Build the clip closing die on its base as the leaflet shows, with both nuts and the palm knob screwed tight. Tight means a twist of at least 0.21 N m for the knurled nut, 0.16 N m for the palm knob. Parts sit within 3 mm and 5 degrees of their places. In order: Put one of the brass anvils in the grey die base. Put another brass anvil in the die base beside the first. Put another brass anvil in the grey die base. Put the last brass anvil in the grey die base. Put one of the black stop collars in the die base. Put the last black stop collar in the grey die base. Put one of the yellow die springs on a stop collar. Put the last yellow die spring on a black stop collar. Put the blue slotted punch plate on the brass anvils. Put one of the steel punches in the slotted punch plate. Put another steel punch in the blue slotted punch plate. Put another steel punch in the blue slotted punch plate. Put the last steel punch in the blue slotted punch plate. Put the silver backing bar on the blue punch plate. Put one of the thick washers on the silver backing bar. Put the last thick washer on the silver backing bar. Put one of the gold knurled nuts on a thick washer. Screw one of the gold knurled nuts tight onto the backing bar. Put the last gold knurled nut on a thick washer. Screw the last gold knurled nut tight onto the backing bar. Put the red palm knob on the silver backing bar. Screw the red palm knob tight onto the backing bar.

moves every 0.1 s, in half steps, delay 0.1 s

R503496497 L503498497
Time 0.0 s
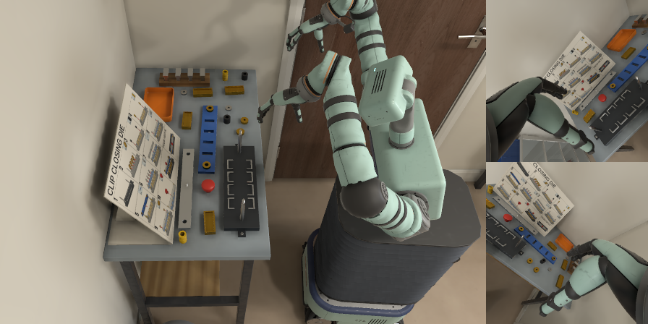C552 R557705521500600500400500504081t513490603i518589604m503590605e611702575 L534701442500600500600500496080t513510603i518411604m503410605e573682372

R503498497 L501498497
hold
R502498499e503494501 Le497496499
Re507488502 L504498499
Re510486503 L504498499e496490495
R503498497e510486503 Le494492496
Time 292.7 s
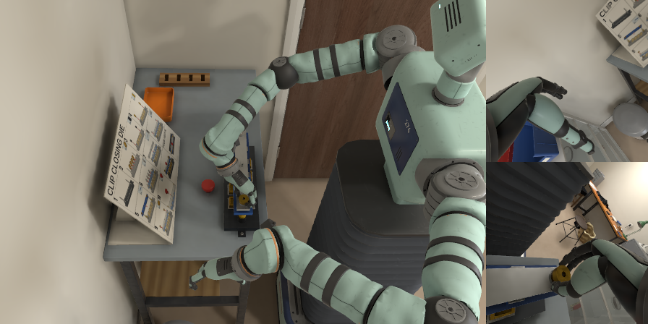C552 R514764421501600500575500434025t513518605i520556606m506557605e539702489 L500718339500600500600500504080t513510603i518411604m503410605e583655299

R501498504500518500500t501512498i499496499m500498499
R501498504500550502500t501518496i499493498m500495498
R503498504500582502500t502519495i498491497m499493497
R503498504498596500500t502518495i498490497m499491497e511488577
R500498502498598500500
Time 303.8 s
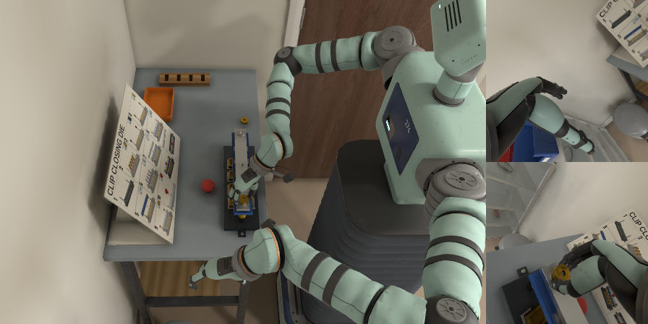C552 R514765422501600500404501471021t513522604i520557605m506556605e545709503 L500718339500600500600500504080t513510603i518411604m503410605e583655299

R502496502500598502500e514550424
R502496502502596502500
R502496500502586502500
R502496500502550502500
R500496502502518502500
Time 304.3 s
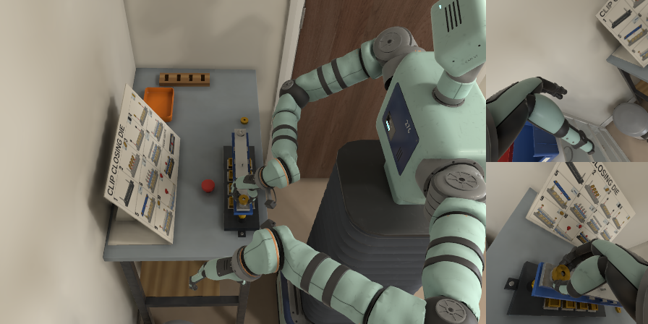C552 R514765422501600500411501545021t512522604i520556605m506556605e550721485 L500718339500600500600500504080t513510603i518411604m503410605e582655299

hold
hold
Rt503513497i499494499m499494498
R500496502500498500500t501504499i500498499m500498499
R502496502500496500500t500499500i500501500m500501500
R502496502500486500500t500499500i500502500m500502500
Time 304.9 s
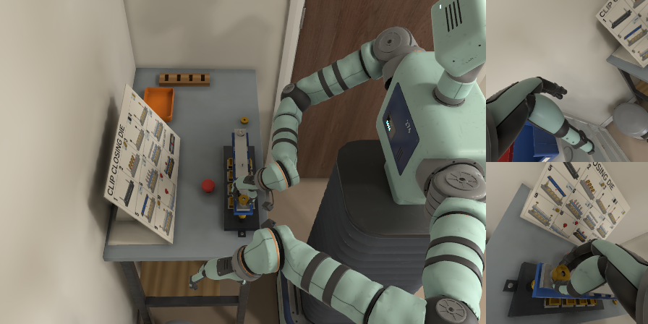C552 R514765422500600501411500546023t512521604i520556605m505556606e550721484 L500718339500600500600500504080t513510603i518411604m503410605e582655299

R502498502498454500500t500499500i500502500m500502500
R503498504498422500500t500498500i500502500m500502500e473452570
R503496504500406500500t500495500i500505500m500506500
R503496504500402498500t500496500
R502496502498402498500
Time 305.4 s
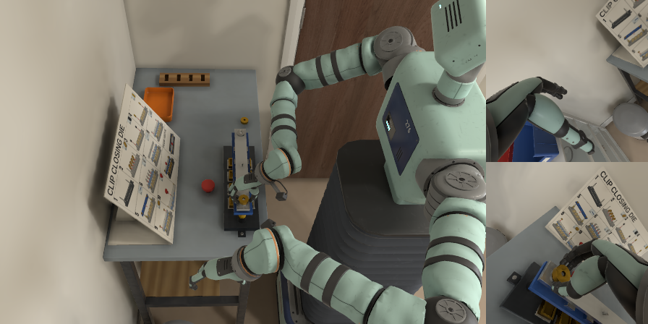C552 R514765422500600501401500487032t512517604i520561605m505561606e545710501 L500718339500600500600500504080t513510603i518411604m503410605e582655299

R502496502498402498500e486440556
R500498502498402498500
R501498504498404498500
R503494504498412498500
R502494502498422498500e471420477
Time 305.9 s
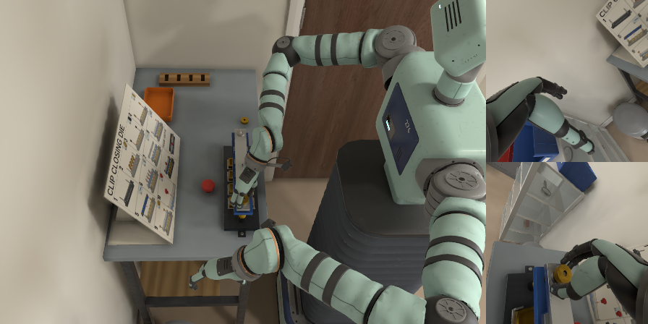C552 R515765422500600502450501414036t512515604i520563605m505564606e541693509 L500718339500600500600500504080t513510603i518411604m503410605e583655299

R498496502500428498500e481454473
R494494501500426498500
R500494500498420498500
R504496501498412498500
R504498501498410498500
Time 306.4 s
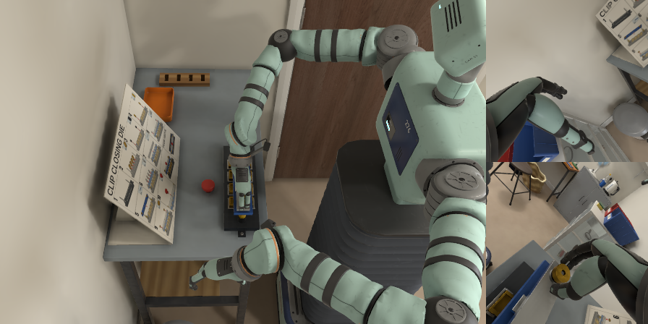C552 R514765422500600501521501402036t512515604i520563605m505564606e539695502 L500718339500600500600500504080t513510603i518411604m503410605e583655299

R504496499498440498500
R502496500500478500500
hold
hold
Rt500503500i500498500m500497499
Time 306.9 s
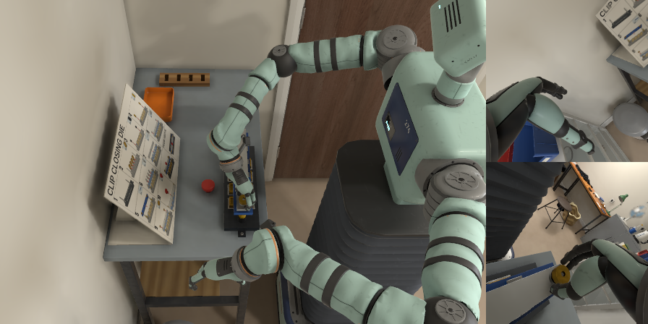C552 R514764421500600500554500416036t512515604i520563605m505564606e538697496 L500718339500600500600500504080t513510603i518411604m503410605e583655299

Rt500506500i500495500m500494499
Rm500495500
R502498502t500505500i500495500m500496500
R503498504500502500500t500504500i500495500
Rt500499500i500498500m500501500
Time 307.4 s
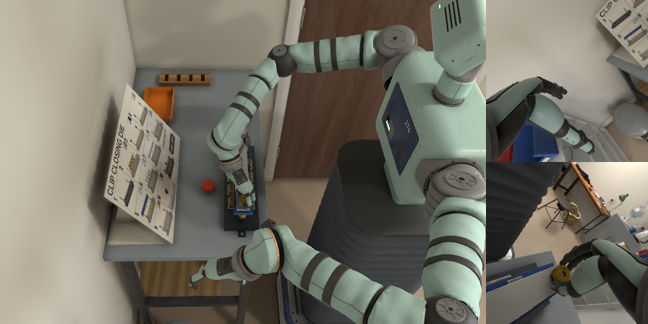C552 R514764422500600500553500415025t513521605i521558605m505559605e539697496 L499718339500600500600500504080t513510603i518411604m503410605e583655299

R503498504500508500500t501506498i499498499m500497499
R502498502500520500500t502512497i499495499m500494498
R502498502500548502500t501510498i499496499e500482533
R503498504500576502500t501510498i499495499
R501496504500582500500t501512497m500494498
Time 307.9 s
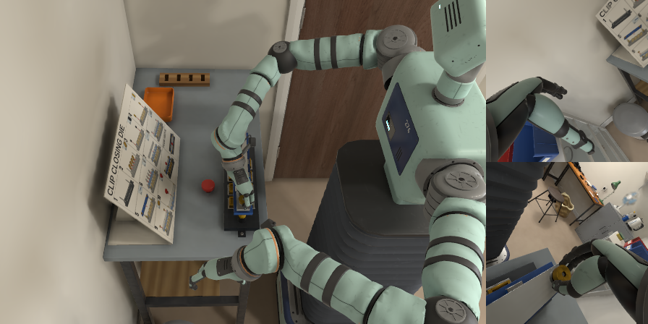C552 R514765422500600501528501404023t512522604i520557605m505558605e539693503 L499718339500600500600500504080t513510603i518411604m503410605e583655299

R501496504500576500500t502513496i499493498m500493498
R503498504500570500500t502515496i499492498m500491498e493454503
R506498501498566500500m499491497e510518520
R504498501498568500500e527572531
R503498504500578500500
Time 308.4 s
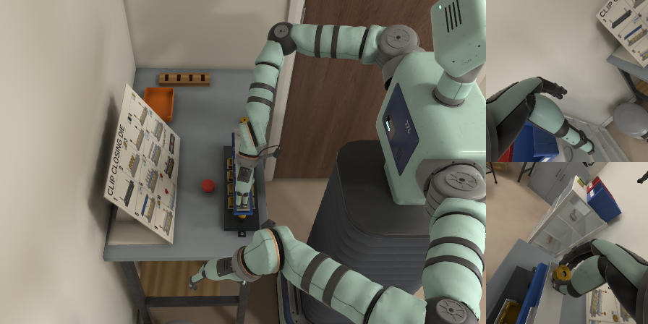C552 R515765422501600501461501408022t511523604i521556605m505558605e540692509 L499718339500600500600500504080t513510603i518411604m503410605e582655299

R501498504500590502500
R500498502501596504500
R500498502501596504500
R500498502500596502500
R501498504500598502500e513554430
